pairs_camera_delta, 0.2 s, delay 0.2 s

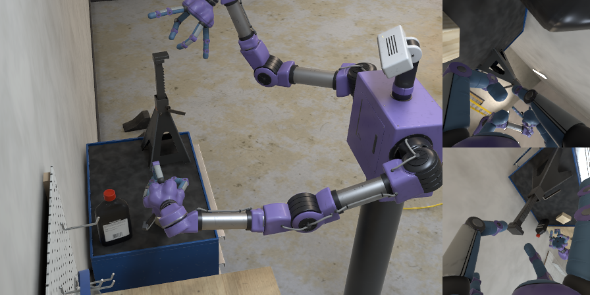R -164 -396 2159, -64 74 19, 42 55 -72, 60, tips 0 -39 179, 146 0 158, 0 40 179, -146 0 158. L -227 112 2008, -33 -43 84, -94 21 -26, 15, tips 0 0 179, 34 0 132, 0 -34 132, -34 0 132. Camera 1508, 0 -79 -61

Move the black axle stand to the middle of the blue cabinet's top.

R: position x=-1 y=+14 z=+6 rotation rx=+0.2 ry=+0.0 rz=+0.2 thumb thumb_x=+0 thumb_y=+0 thumb_z=+0 index index_x=+0 index_y=+0 index_z=+0 middle middle_x=+0 middle_y=+0 middle_z=+0 ring ring_x=+0 ring_y=+0 ring_z=+0 | L: position x=+0 y=+0 z=+0 grip=+1 thumb thumb_x=+0 thumb_y=+1 thumb_z=+0 index index_x=+0 index_y=+0 index_z=+0 middle middle_x=+0 middle_y=+0 middle_z=+0 ring ring_x=+0 ring_y=+0 ring_z=+0
